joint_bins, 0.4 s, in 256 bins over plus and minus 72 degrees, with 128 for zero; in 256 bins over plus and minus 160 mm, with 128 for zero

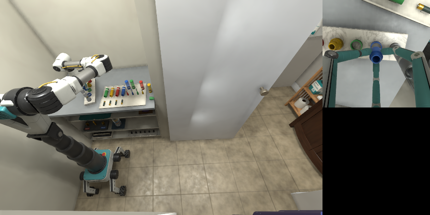R joints 78 29 -93 111 77 -87 -86, 506 -29 128, 0 -2 -100, -98 18 0, 23, tips 0 -17 198, 14 9 199, -17 9 199. Torso joints 478. Base. Camera -407 -776 998, 59 7 -81, -2 -100 -9

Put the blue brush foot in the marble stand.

126 127 127 127 126 129 128 12 128 128 128 128 128 128 128 128 128 128 128 128 128
